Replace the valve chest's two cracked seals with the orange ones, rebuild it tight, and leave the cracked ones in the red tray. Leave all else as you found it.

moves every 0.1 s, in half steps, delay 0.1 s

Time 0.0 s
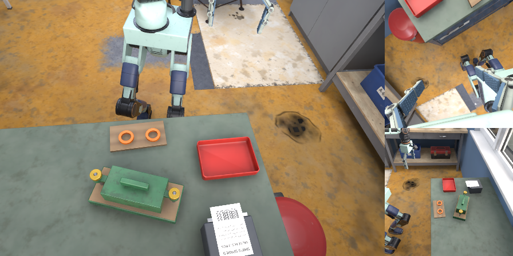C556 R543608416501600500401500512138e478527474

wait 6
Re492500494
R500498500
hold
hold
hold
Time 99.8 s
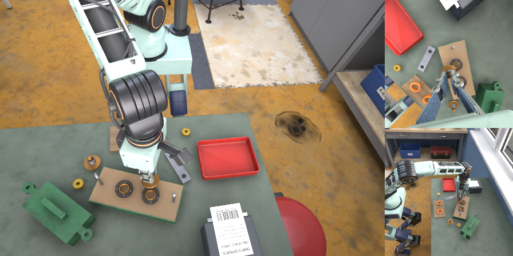C556 R488639310499600499481499402011e447550384

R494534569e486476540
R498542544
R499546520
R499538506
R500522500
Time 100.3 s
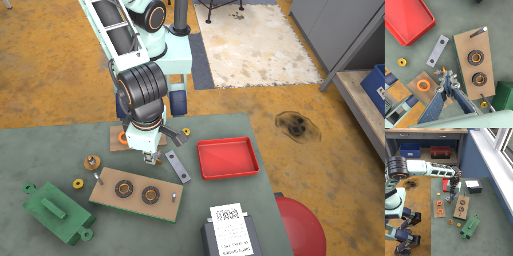C556 R487649323500600500480500402000e445544392

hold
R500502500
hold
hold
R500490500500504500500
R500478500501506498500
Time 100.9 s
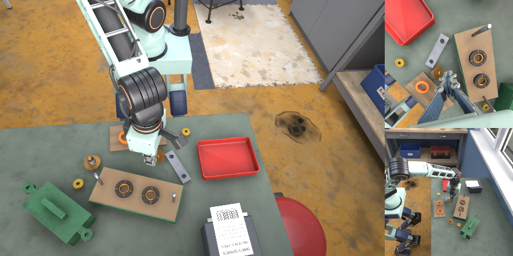C556 R487651323500600500480500402000e445545391

R499472502501508498500
R499470502501512498540
R500468504499518497540
R502470505495526497540
R506476510489540499540
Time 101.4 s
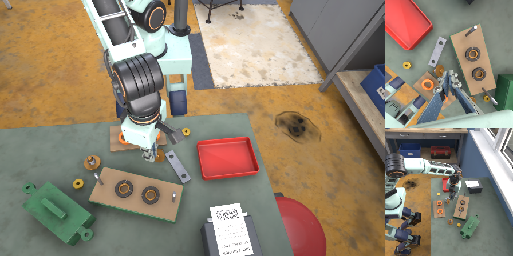C556 R487643323502600499468500405009e446542395

R509482513483554498540
R509488518476566499529
R510494521470576501500
R512502520467580499500
R511506522466578496500
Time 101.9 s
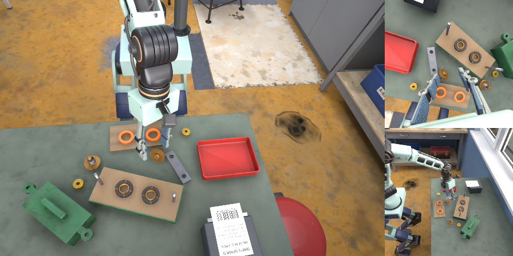C556 R489640328495597478421483441058e458532412

R511510522465570493500
R511514522466562492500
R510516521467554490500
R509516518466544487500
R509518518466534487500
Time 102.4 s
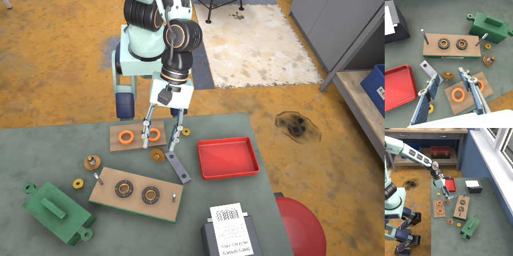C556 R491643333482587454402481502058e472527425

R507518517469528486500
R507518513472524488500
R507516513474522489500
R506514510478520491500
R506512510482518491500
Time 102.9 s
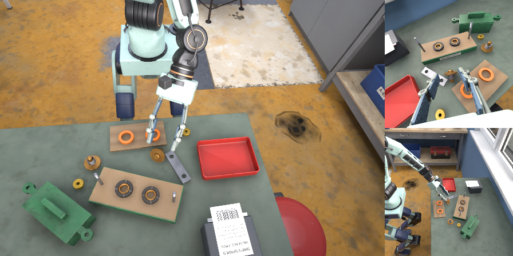C556 R493648338477575437404495529058e474527425

R504508506488512494500
hold
hold
hold
hold
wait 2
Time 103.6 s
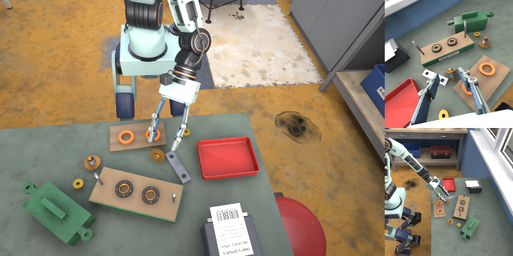C556 R493649339475571434406500535058e475528421

R499500497
hold
R500500500
hold
R500500500
R496506495
R491514491
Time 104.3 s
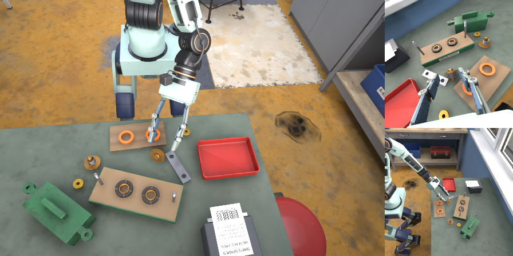C556 R493649338475571434406500535058e475528421

R488522487
R488526485
R489526483
R492522485
R496516487
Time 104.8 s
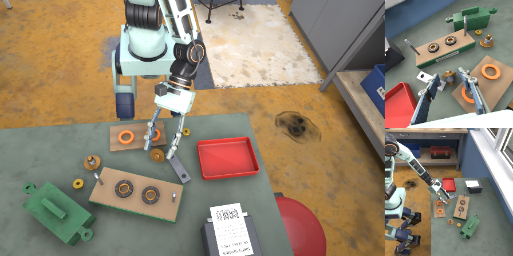C556 R490655335475571434406500535058e473531412

R497510489
hold
hold
R500500500500500500460
R500500500500500500460
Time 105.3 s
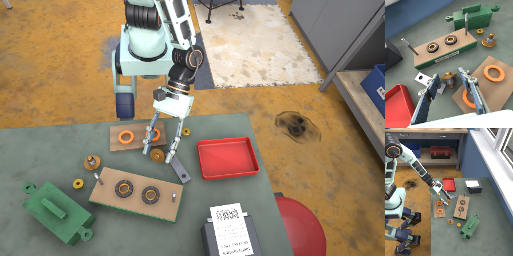C556 R489657333475571434406500535058e472532407

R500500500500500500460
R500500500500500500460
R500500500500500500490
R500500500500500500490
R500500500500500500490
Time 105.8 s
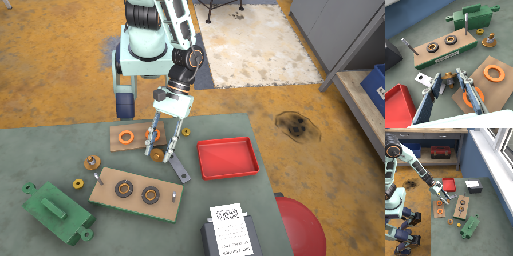C556 R489657333475571434406500535044e472532407

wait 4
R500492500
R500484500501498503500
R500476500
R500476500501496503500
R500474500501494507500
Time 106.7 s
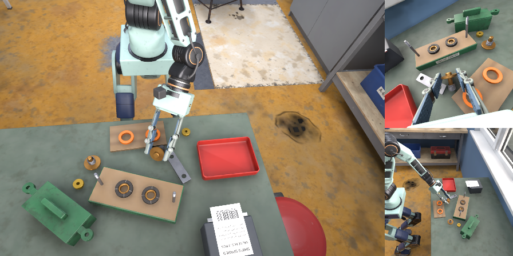C556 R489654333475571434406499534044e473531411

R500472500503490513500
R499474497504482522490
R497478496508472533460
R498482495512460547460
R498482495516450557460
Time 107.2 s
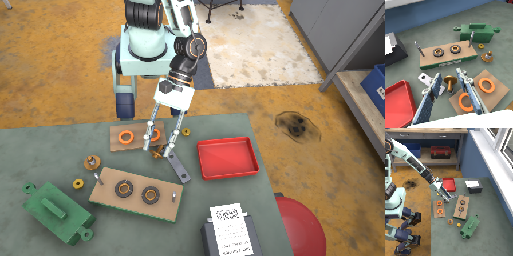C556 R489648332473569433404482520042e474529418

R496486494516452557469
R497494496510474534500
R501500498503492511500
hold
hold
